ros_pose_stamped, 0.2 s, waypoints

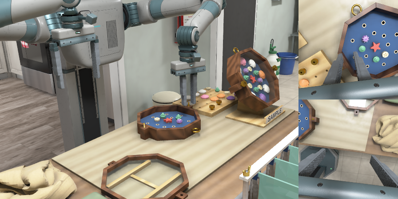R 463 -380 267, 0 0 -100, 0 -100 0, 128. L 586 29 96, 1 0 -100, -37 -93 0, 30. Base. Camera 1359 -962 566, -66 66 -34, 72 69 -5
right_pose: {position: {x: 0.4630, y: -0.3803, z: 0.2666}, orientation: {x: -1.000, y: 0.000, z: 0.001, w: 0.000}}
right_gripper: {position: 0.1280}
left_pose: {position: {x: 0.5865, y: 0.0291, z: 0.0955}, orientation: {x: -0.982, y: 0.190, z: -0.004, w: 0.001}}
left_gripper: {position: 0.0298}
base: {forward: 0.0000, left: 0.0000, turn_left: 0.000}

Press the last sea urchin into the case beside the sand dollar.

right_pose: {position: {x: 0.4631, y: -0.3803, z: 0.2660}, orientation: {x: -1.000, y: 0.000, z: 0.001, w: 0.000}}
left_pose: {position: {x: 0.5776, y: 0.1005, z: 0.0956}, orientation: {x: -0.981, y: 0.194, z: 0.001, w: 0.000}}
base: {forward: 0.0000, left: -0.0002, turn_left: 0.000}
